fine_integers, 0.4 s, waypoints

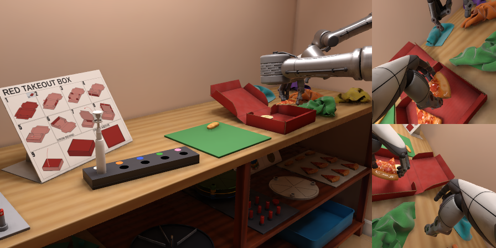R 583 -407 1033, 0 0 -100, 84 54 0, 46, tips 12 8 133, 16 94 135, 7 47 80, -11 43 71. L 539 -210 979, 0 0 -100, -89 45 -1, 56, tips 13 -14 134, 25 -89 135, 7 -84 135, -11 -82 131. Base. Camera 24 1378 1360, 54 -79 -30, -82 -57 0
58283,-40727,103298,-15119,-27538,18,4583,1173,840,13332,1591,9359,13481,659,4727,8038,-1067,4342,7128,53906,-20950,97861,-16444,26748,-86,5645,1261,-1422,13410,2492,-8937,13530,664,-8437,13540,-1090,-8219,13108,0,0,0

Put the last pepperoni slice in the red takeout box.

58355,-40619,103312,-15116,-27542,20,4577,1185,857,13336,1595,9357,13484,660,4694,8030,-1065,4342,7136,53734,-21730,95900,-16865,26476,-123,4161,866,-2541,13287,2476,-8342,13467,666,-7922,13442,-1092,-8202,13105,-2,0,1
